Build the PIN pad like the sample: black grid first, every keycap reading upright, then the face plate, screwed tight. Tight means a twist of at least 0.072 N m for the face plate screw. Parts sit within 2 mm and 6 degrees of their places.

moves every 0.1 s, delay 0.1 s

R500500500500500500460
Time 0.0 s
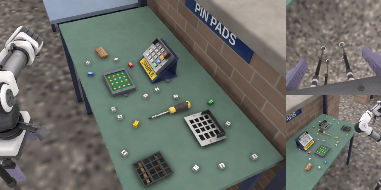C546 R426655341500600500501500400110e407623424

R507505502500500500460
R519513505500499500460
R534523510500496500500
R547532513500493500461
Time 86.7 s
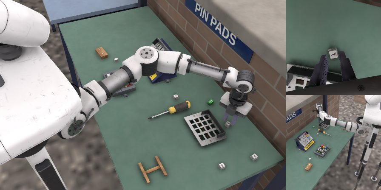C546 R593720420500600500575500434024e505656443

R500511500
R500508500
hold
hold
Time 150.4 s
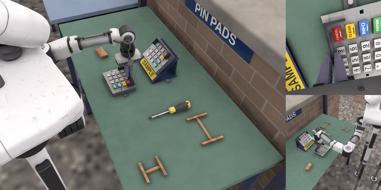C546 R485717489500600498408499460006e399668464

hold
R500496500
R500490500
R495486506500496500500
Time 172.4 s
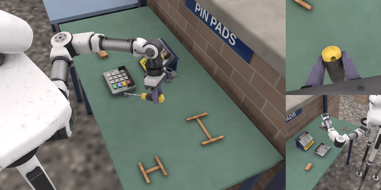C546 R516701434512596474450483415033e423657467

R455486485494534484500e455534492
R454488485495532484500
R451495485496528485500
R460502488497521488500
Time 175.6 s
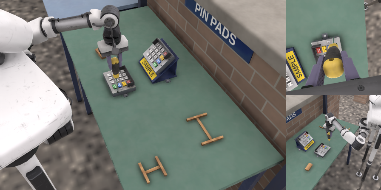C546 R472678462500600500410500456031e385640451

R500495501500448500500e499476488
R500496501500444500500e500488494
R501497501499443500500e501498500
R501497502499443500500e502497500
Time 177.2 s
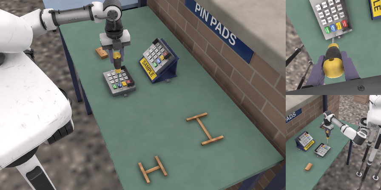C546 R474674465500600500593500538031e387630448

R500503501500471500500e499504502
R500501500500488500500
R500500500500498500500
hold
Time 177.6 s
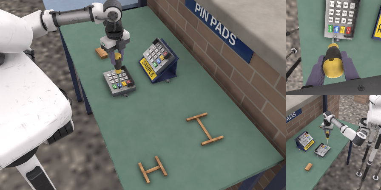C546 R475675465500600500574500567031e387632449

hold
R503501503
R506501505
R506503505
R502505502
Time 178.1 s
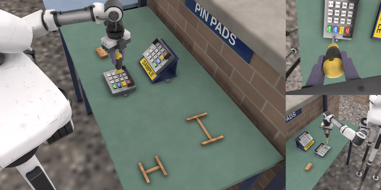C546 R476676466500600500574500567031e388632449

R500505500
R500505500500503500500
R500503500500523500500
R499503500500545500500e500521509
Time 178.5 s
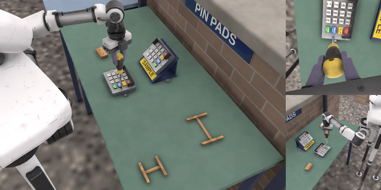C546 R476677467500600500575500566031e389633450

R499503500500558500500
R499502500500560500500e501514506
R499502500501561500500e500508503
R499502500501561500500e499501500
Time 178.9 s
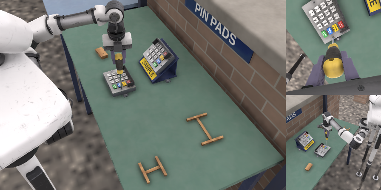C546 R476678467500600500600500503031e389640453

R499502501500561500500e500503501
R500502501500561500500e500500500
R500502501501561500500e501502501
R500502501501561500500e500495498
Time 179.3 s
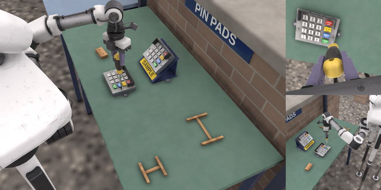C546 R476678467501600499570499428031e389641454

R500502501501561500500e500500500
R500502501501561500500e500498499
R500502501501561500500e501504502
R500502501501561500500e500499500
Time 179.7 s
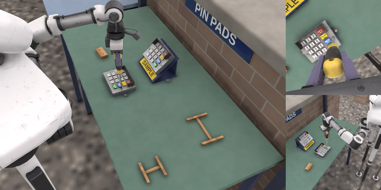C546 R476678467500600499494499400031e389641454

R501502501501561500500e501503502
R501502501501561500500e501498500
R501502501501561500500e502503502
R501502501501561500500e500498499
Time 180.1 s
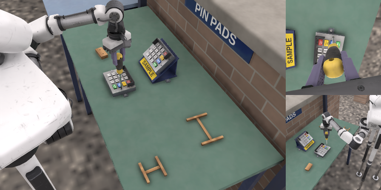C546 R476678467500600499422499437031e390641454

R501502501501561500500e501502501
R501502501501560499500e499499499
R501502500501561499500e500505502
R500502500501561499500e499499499
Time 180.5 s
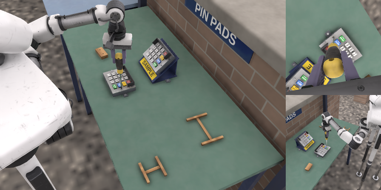C546 R476678467499600499401499515031e390641454

R501502500501561499500e500504501
R500502500500557500500e501510504
R501502500501538500500
hold
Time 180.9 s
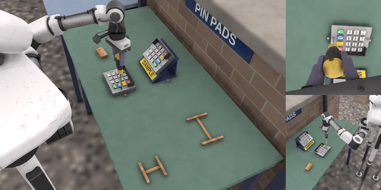C546 R477678467499600500443500582031e391643455

R500502500500503499500
hold
hold
R501500500500500500500
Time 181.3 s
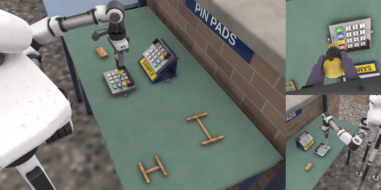C546 R476678467500600500456500590031e391644456

R500498500500496500500
R500498501500475500500e498489495
R500498501500452500500e494479490
R500499501500438500500
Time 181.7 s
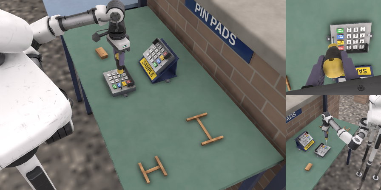C546 R477677467499600500438500578031e391643455

R499499501500436500500e495474487
R499500500500436500500
R499500500500435500500e498487493
R500500500500435500500e499500499
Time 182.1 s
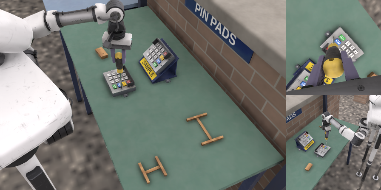C546 R476677467500600500400500502031e389633450

R499500501499435500500
R499500501500435500500e499500499
R499499500500435500500e499498499
R500500499500436500500e499501500
